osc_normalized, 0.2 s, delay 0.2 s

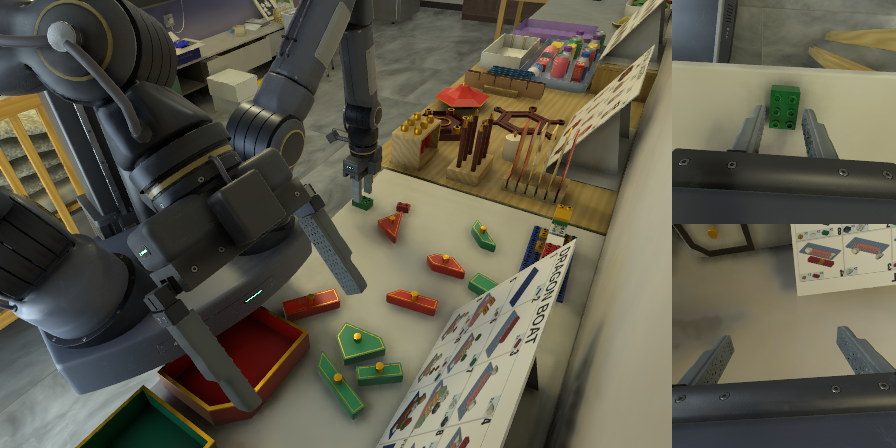R 493 -52 437, 63 12 -77, -19 98 0, 110. L 0 505 40, 0 0 -100, -21 98 0, 39. Base. Camera 662 -159 692, -59 51 -63, 67 74 -3

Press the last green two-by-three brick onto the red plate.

[0.000, -0.002, 0.000, 0.000, 0.000, 0.000, -1.00, 0.000, 0.001, -0.009, 0.000, 0.000, 0.000, 0.30, 0.000, 0.000, 0.000]
